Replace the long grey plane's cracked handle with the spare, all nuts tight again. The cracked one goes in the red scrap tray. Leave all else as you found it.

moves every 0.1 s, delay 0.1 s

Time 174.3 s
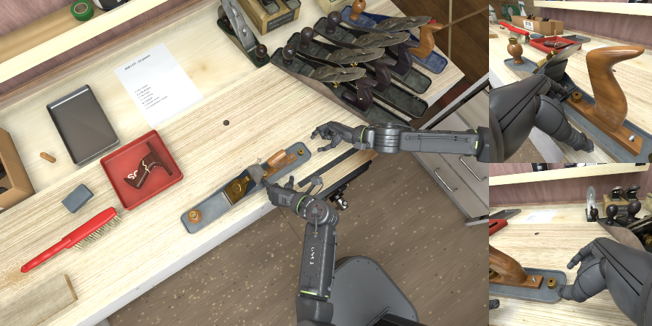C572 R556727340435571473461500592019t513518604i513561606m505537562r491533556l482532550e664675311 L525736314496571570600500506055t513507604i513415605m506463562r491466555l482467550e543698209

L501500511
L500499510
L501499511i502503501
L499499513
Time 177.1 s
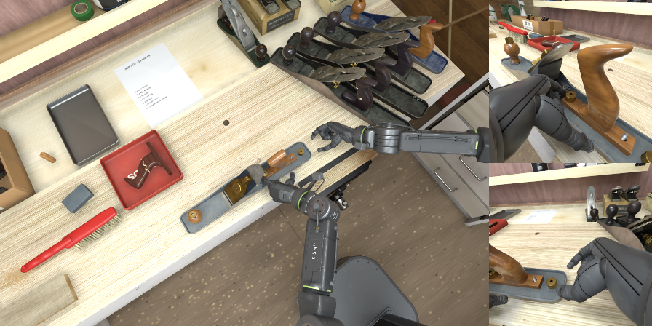C572 R556727340435571473461500592019t513518604i513561606m505537562r491533556l482532550e664675311 L526736316496571570600500506057t513507604i511412604m506463562r491466555l482467550e544698212

L495499512i503506502
L492499501i504508503
L490498487i503509503
L498499478i501507502
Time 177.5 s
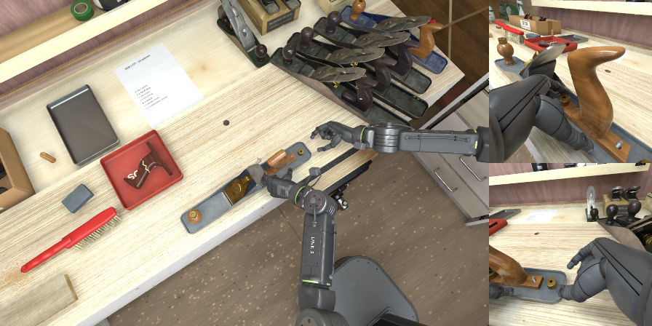C572 R556727340435571473461500592019t513518604i513561606m505537562r491533556l482532550e664675311 L524736319496571570600500506055t513507604i514414605m506463562r491466555l482467550e545697215

L508499478e494506482
L512499489i499499500e499503493
L509499501
L505500509i499497499
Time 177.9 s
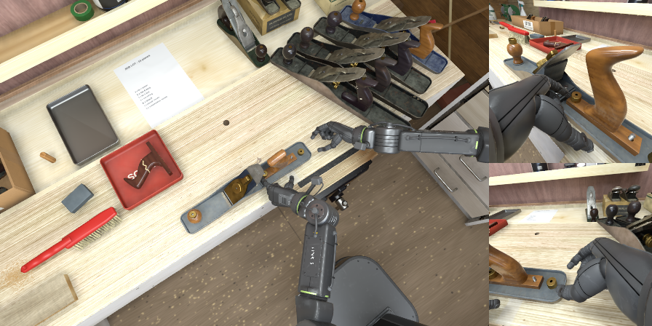C572 R556727340435571473461500592019t513518604i513561606m505537562r491533556l482532550e664675311 L526736314496571570600500506054t513507604i514417606m506463562r491466555l482467550e543698209

L501500511
L501499510
L501499511
L499499513i502504502
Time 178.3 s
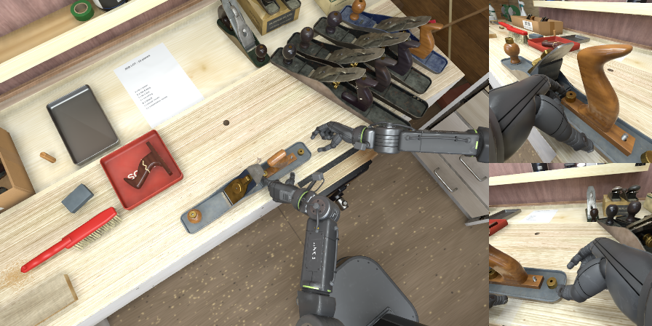C572 R556727340435571473461500592019t513518604i513561606m505537562r491533556l482532550e664675311 L526736317496571570600500506057t513507604i511411603m506463562r491466555l482467550e544698212

L495499513i503507503
L492499501i503509503
L490499487i502510503
L498500477i500507502
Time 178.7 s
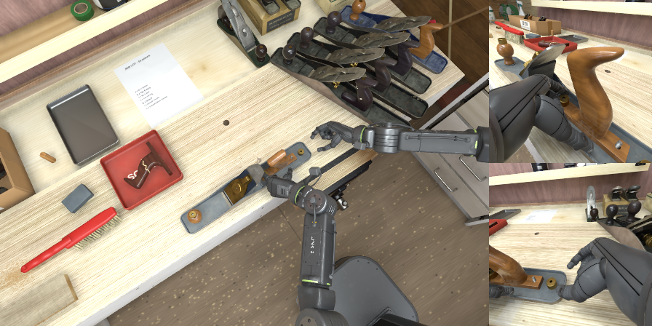C572 R556727340435571473461500592019t513518604i513561606m505537562r491533556l482532550e664675311 L524736319496571570600500506055t513507604i514415605m506463562r491466555l482467550e545697215

L508499477e494506482
L512499488
L509499501i499501500
L505500510i499497499
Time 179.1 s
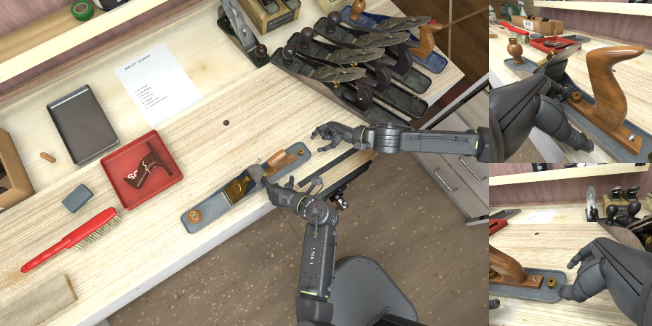C572 R556727340435571473461500592019t513518604i513561606m505537562r491533556l482532550e664675311 L526736313496571570600500506053t513507604i514419606m506463562r491466555l482467550e543699209

L501500512i499496499
L501499511
L501499511i503500500
L499499513i504503501
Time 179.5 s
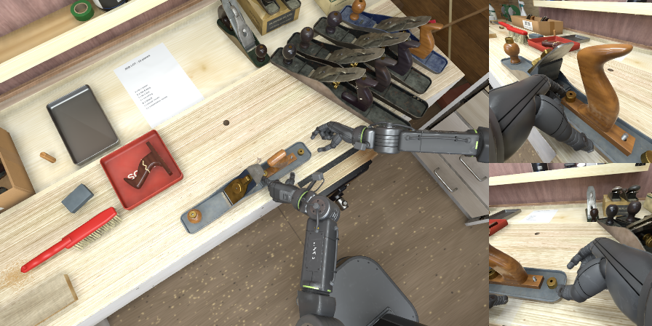C572 R556727340435571473461500592019t513518604i513561606m505537562r491533556l482532550e664675312 L526736316496571570600500506057t513507604i510412604m506463562r491466555l482467550e544698212

L496499513i505505502
L492499502i505507503
L492499489i504508503
L499500479
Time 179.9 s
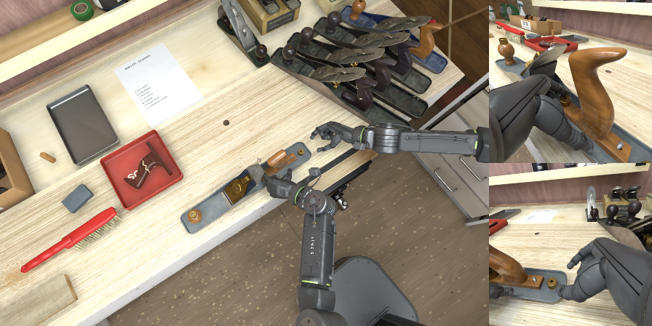C572 R556727340435571473461500592019t513518604i513561606m505537562r491533556l482532550e664675311 L524736320496571570600500506056t513507604i514413605m506463562r491466555l482467550e545697215

L509499478e494505482
L512499488i500501500
L510499500i499500500
L505500509i499498499
